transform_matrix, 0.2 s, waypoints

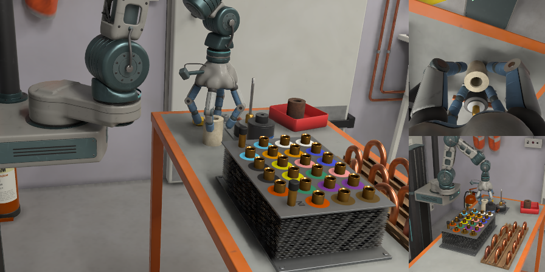R 448 -28 64, 0 0 -100, 49 87 0, 64, tips 0 -41 157, 41 0 158, 0 42 157, -42 0 157. Base. Camera 44 -1222 531, 28 88 -38, 96 -28 6
matrix: -0.869 0.494 -0.003 0.448 0.494 0.869 0.001 -0.028 0.003 -0.001 -1.000 0.064; gripper: 0.064; thumb: 0.000 -0.041 0.157; index: 0.041 0.000 0.158; middle: 0.000 0.042 0.157; ring: -0.042 0.000 0.157
base: 0.000 0.000 0.000

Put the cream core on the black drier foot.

matrix: -0.869 0.495 -0.002 0.447 0.495 0.869 0.001 -0.028 0.002 0.000 -1.000 0.062; gripper: 0.056; thumb: 0.000 -0.036 0.157; index: 0.035 0.000 0.158; middle: 0.000 0.037 0.157; ring: -0.037 0.000 0.157
